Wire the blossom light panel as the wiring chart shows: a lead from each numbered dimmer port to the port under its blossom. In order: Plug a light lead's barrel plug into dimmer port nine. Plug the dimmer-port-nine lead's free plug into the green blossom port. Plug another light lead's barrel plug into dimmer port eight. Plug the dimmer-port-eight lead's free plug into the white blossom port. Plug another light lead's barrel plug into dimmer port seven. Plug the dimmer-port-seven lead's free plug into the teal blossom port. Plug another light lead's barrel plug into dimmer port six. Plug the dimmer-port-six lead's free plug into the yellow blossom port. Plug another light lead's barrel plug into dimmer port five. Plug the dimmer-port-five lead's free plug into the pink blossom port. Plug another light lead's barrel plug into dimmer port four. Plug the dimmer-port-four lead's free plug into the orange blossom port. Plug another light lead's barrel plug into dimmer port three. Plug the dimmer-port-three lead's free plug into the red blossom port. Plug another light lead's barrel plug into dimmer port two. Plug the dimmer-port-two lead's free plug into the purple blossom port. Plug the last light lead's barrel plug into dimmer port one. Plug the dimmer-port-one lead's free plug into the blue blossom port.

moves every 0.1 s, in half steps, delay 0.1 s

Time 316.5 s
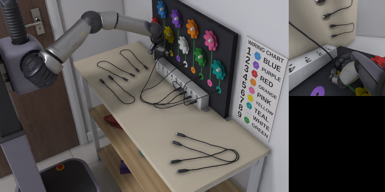C538 R512728616565576502454537581003t515526590i515546592m505538552r492536547e436656568

R500496500t501518489i504482486
R502496500
R504494501t502520489i505480486
R508496501m500500499
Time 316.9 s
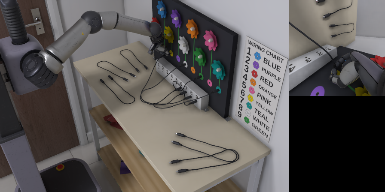C538 R513727616565576502454537581003t515526590i516546592m505538553r492536547e436656568

R510496501
R514498498
R514498498
R514500500
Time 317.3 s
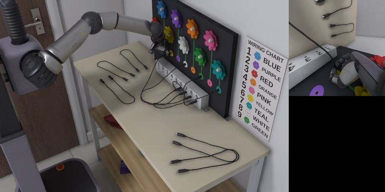C538 R513727617564577502454537580003t516527591i515546593m505538552r492536547e437657568

R514500502
hold
R512498502
hold
